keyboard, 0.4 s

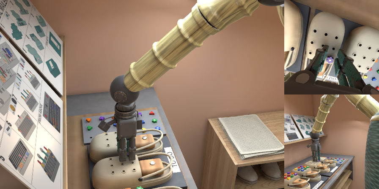R -50 752 874, 0 100 0, -19 0 98, 29. Camera 870, 0 52 85, 100 0 0

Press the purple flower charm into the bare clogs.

> r8 x3
